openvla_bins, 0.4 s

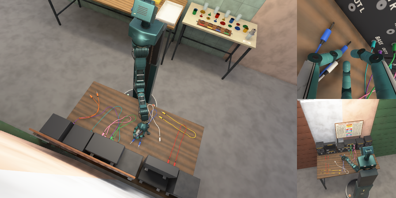R -111 323 1331, -57 79 22, -81 -51 -27, 23, tips 0 -20 152, 17 10 153, -17 10 153. Base. Camera 1374, 11 -47 -88

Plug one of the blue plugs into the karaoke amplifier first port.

119 145 134 131 130 128 40 128 128 128 128 128 128 128 128 128 128 128 128
